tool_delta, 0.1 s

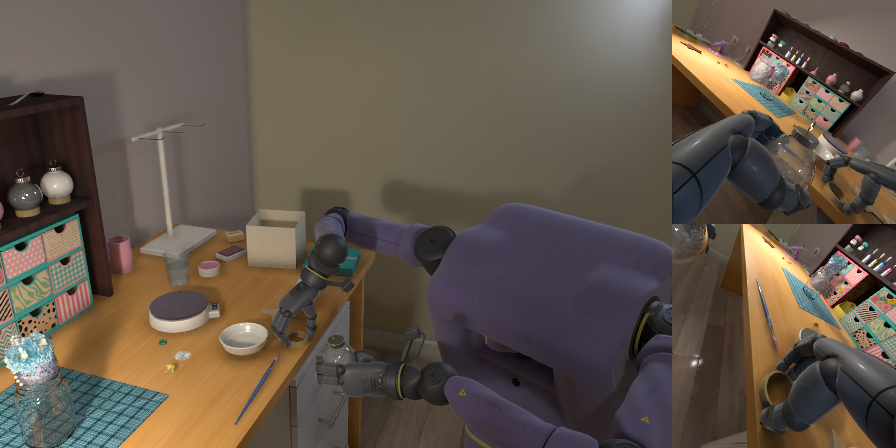R -83 664 1061, 0 100 0, -85 0 -52, 46, tips 17 8 106, 26 69 107, 7 69 107. L 6 612 891, -45 26 85, 88 0 47, 58, tips 17 -3 106, 26 -77 106, 7 -77 106. Camera 682, 0 36 93, 100 0 0

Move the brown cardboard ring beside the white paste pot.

R500500500500500500493t500503500i500495500m500495500 L500500500500500500485t501491500i500505500m500503500
